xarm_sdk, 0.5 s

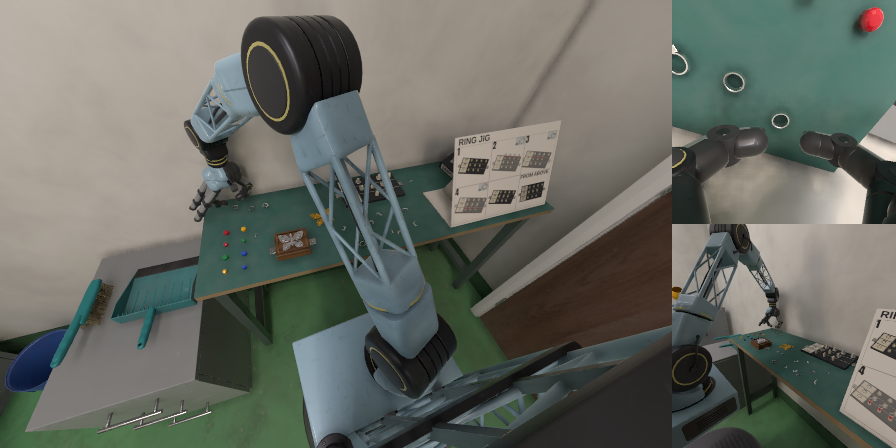R 709 330 39, 7 9 -99, -30 95 7, 28, tips 0 -26 158, 30 125 157, 0 24 160, -30 123 159. Camera 12 177 624, 60 -22 -77, -35 -94 0
arm.set_servo_cartesian([709.3, 329.6, 38.8, 176.0, 5.4, -163.1])
arm.set_gripper_position(154)
arm.move_thumb(0.0, -26.5, 158.1)
arm.move_index(30.3, 124.9, 156.6)
arm.move_middle(0.0, 24.4, 159.9)
arm.move_ring(-30.3, 122.8, 158.8)

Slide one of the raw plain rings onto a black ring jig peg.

arm.set_servo_cartesian([710.9, 330.0, 6.4, 176.1, 5.3, -159.2])
arm.set_gripper_position(153)
arm.move_thumb(0.0, -26.9, 158.2)
arm.move_index(30.3, 125.7, 156.2)
arm.move_middle(0.0, 24.2, 160.7)
arm.move_ring(-30.3, 125.0, 156.7)
